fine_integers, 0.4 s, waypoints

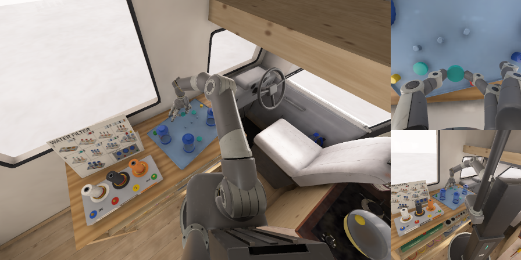R 717 225 76, 0 0 -100, -40 92 0, 36, tips 0 -31 176, 30 104 172, 0 28 178, -30 106 172. Base. Camera 11 154 897, 55 -2 -84, -5 -100 0
71664,22457,7559,-6359,30748,31,3580,0,-3145,17557,3035,10428,17192,0,2765,17769,-3034,10608,17156,0,0,0

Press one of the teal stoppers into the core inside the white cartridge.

71562,22577,10057,-6226,30746,12,2084,0,-1831,17190,3034,9510,17633,0,760,17123,-3034,10380,17286,6,1,-2
